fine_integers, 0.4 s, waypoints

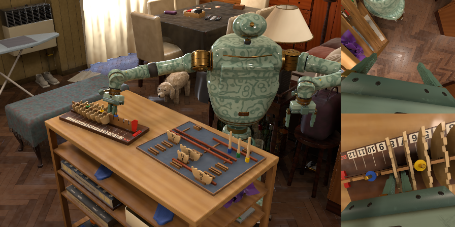R 217 -722 66, 24 -16 -96, -56 -83 -1, 17. L 371 234 95, 0 0 -100, 0 100 0, 110. Base. Camera 1999 -391 1016, -88 -1 -47, 0 100 -1
21687,-72170,6559,28974,-8872,4319,1665,37136,23418,9535,2,-31411,-5,11000,0,0,0

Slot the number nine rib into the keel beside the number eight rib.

21695,-72136,7479,28975,-8867,4302,1665,37122,23435,9529,3,-31409,2,11000,1,20,0
